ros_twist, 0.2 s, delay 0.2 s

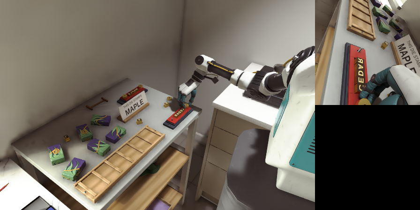R 439 -485 905, 0 1 -100, 59 80 0, 22, tips 15 28 125, 24 64 125, 6 65 126, -10 40 66, -22 39 59. Base. Camera 144 562 1654, 33 -75 -58, -90 -43 4

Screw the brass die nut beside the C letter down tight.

twist: {linear: {x: -0.007, y: -0.003, z: 0.001}, angular: {x: 0.00, y: 0.02, z: -1.35}}
gripper: {position: 0.004}
thumb: {thumb_x: 0.004, thumb_y: 0.017, thumb_z: -0.003}
index: {index_x: -0.001, index_y: -0.010, index_z: -0.001}
middle: {middle_x: 0.000, middle_y: -0.013, middle_z: 0.000}
ring: {ring_x: 0.000, ring_y: 0.000, ring_z: -0.006}
little: {little_x: 0.000, little_y: 0.000, little_z: 0.000}
cmd_vel: {linear: {x: 0.000, y: 0.000}, angular: {z: 0.00}}
